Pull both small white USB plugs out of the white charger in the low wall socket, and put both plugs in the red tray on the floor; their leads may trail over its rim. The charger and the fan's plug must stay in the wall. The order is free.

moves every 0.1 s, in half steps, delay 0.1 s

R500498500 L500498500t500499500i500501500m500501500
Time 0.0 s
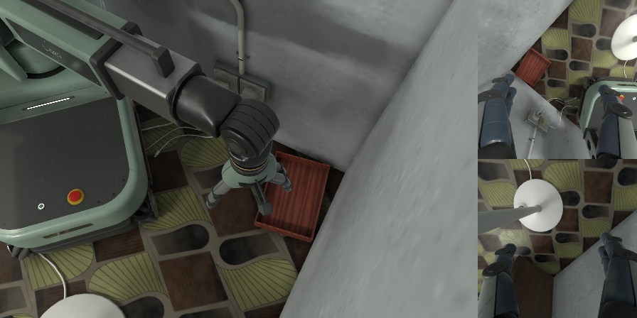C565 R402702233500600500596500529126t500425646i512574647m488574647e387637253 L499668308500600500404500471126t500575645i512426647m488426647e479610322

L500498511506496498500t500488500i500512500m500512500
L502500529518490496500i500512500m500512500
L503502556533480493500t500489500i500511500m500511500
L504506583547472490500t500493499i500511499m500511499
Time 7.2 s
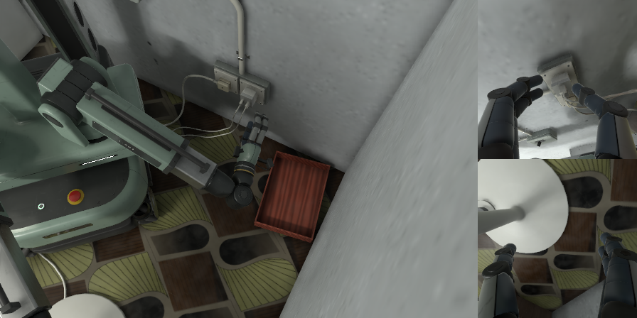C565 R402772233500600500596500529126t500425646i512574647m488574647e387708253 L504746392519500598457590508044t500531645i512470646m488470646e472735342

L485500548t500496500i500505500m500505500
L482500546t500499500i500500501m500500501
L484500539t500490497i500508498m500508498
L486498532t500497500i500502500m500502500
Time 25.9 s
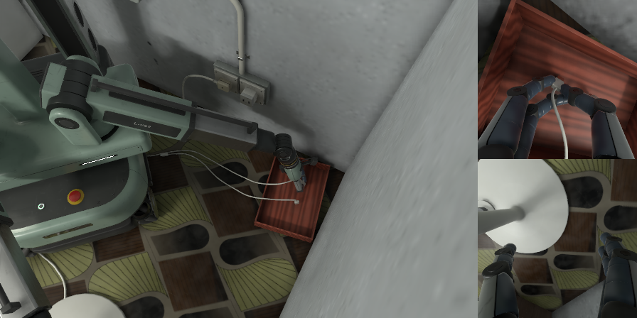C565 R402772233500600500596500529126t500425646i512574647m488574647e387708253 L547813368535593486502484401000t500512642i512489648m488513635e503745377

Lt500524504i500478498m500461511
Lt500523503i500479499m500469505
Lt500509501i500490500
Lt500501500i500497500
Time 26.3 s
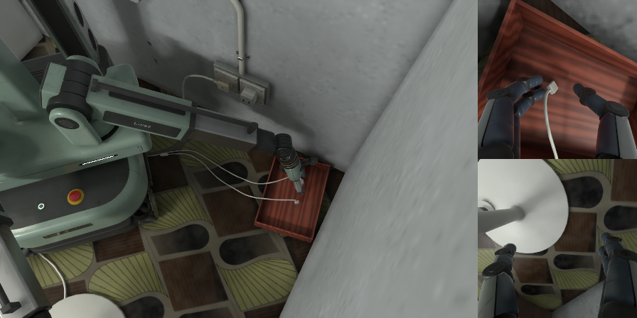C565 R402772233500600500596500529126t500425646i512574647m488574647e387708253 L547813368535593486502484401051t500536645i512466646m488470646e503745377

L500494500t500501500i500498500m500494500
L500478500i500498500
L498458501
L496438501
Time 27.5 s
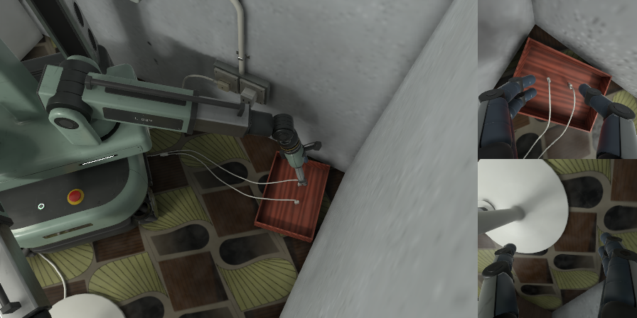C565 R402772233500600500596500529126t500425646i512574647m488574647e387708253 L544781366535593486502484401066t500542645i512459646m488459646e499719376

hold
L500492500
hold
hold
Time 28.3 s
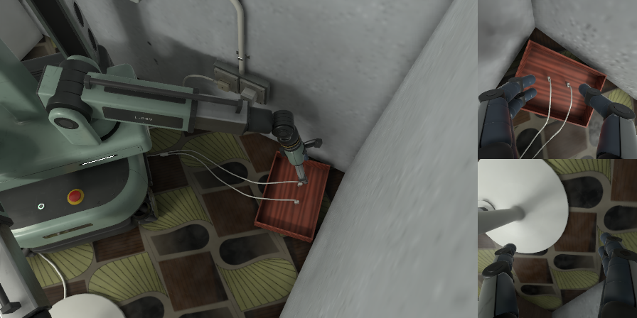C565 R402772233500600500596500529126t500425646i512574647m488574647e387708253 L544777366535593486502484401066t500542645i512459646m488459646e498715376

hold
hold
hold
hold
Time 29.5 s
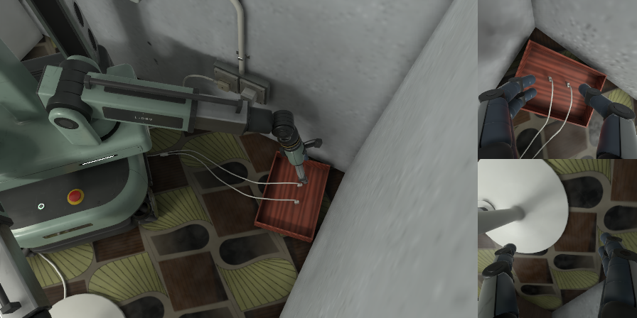C565 R402772233500600500596500529126t500425646i512574647m488574647e387708253 L544777366535593486502484401066t500542645i512459646m488459646e498715376

hold
hold
hold
hold
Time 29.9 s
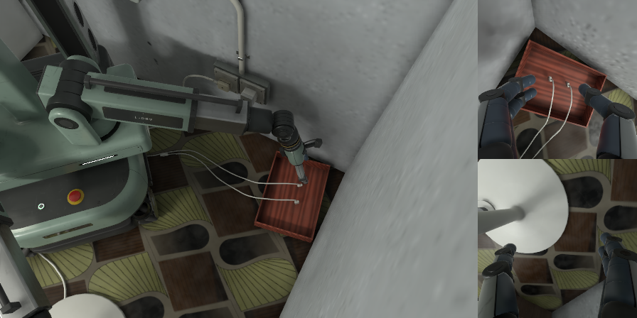C565 R402772233500600500596500529126t500425646i512574647m488574647e387708253 L544777366535593486502484401066t500542645i512459646m488459646e498715376

hold
hold
hold
hold
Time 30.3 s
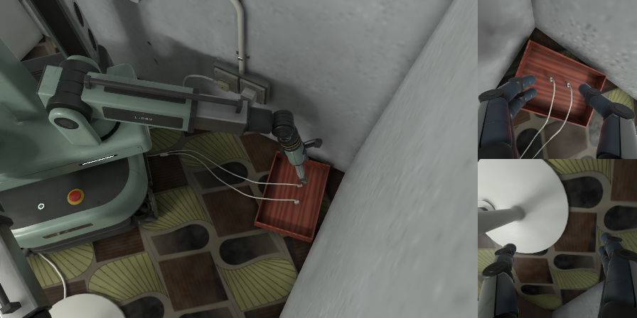C565 R402772233500600500596500529126t500425646i512574647m488574647e387708253 L544777366535593486502484401066t500542645i512459646m488459646e498715376

hold
hold
hold
hold
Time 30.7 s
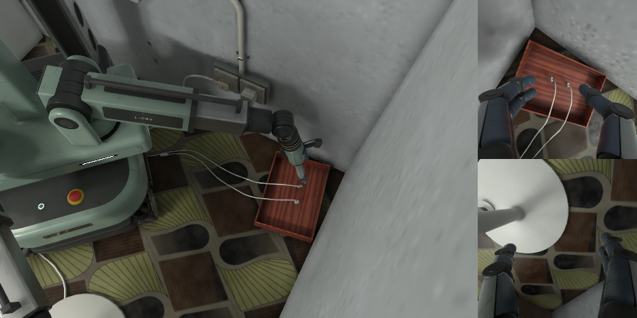C565 R402772233500600500596500529126t500425646i512574647m488574647e387708253 L544777366535593486502484401066t500542645i512459646m488459646e498715376

hold
hold
hold
hold
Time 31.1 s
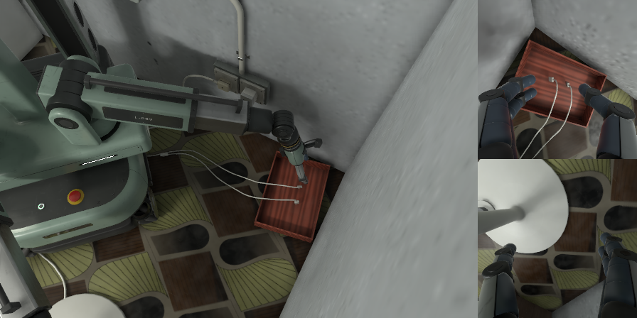C565 R402772233500600500596500529126t500425646i512574647m488574647e387708253 L544777366535593486502484401066t500542645i512459646m488459646e498715376

hold
hold
hold
hold
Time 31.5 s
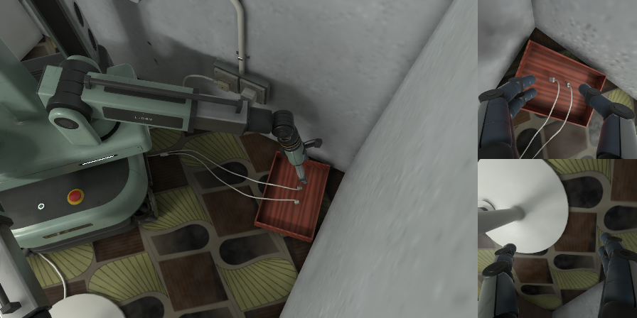C565 R402772233500600500596500529126t500425646i512574647m488574647e387708253 L544777366535593486502484401066t500542645i512459646m488459646e498715376

hold
hold
hold
hold
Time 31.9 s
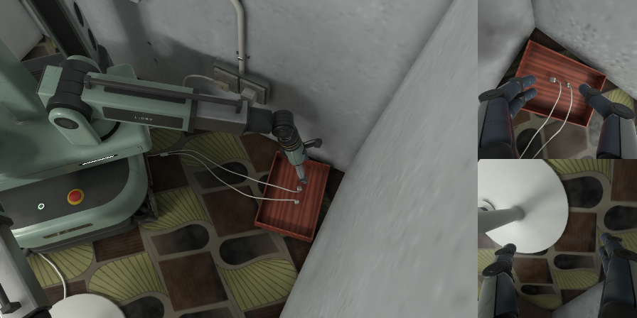C565 R402772233500600500596500529126t500425646i512574647m488574647e387708253 L544777366535593486502484401066t500542645i512459646m488459646e498715376

hold
hold
hold
hold
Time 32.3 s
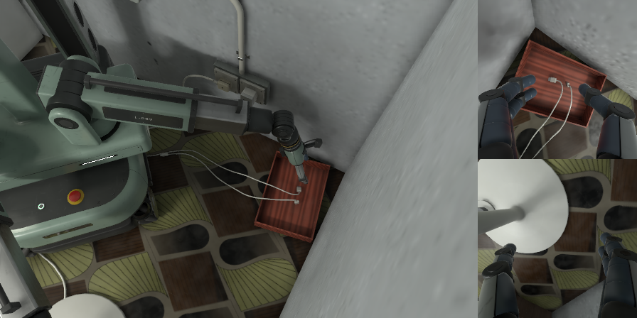C565 R402772233500600500596500529126t500425646i512574647m488574647e387708253 L544777366535593486502484401066t500542645i512459646m488459646e498715376

hold
hold
hold
hold
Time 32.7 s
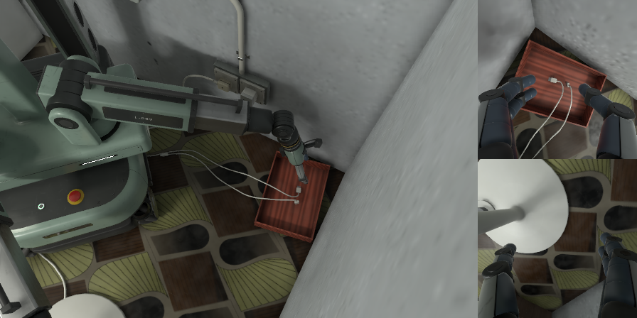C565 R402772233500600500596500529126t500425646i512574647m488574647e387708253 L544777366535593486502484401066t500542645i512459646m488459646e498715376

hold
hold
hold
hold
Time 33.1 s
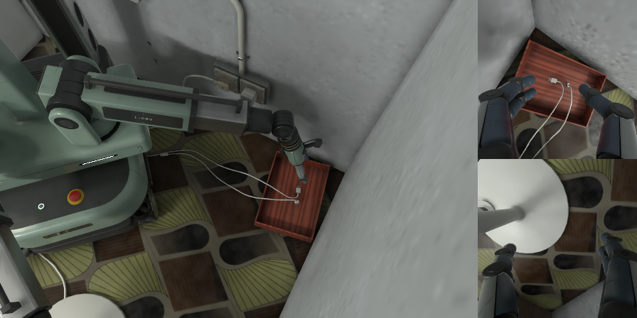C565 R402772233500600500596500529126t500425646i512574647m488574647e387708253 L544777366535593486502484401066t500542645i512459646m488459646e498715376

hold
hold
hold
hold
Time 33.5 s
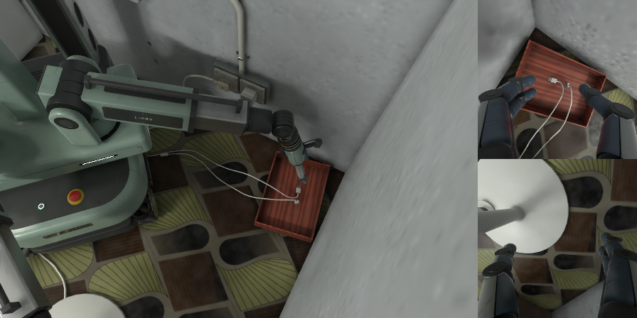C565 R402772233500600500596500529126t500425646i512574647m488574647e387708253 L544777366535593486502484401066t500542645i512459646m488459646e498715376

hold
hold
hold
hold
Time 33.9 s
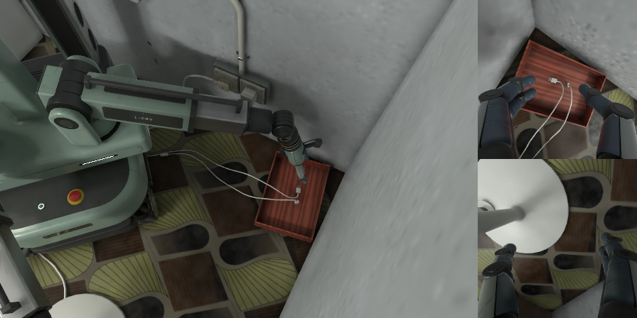C565 R402772233500600500596500529126t500425646i512574647m488574647e387708253 L544777366535593486502484401066t500542645i512459646m488459646e498715376

done
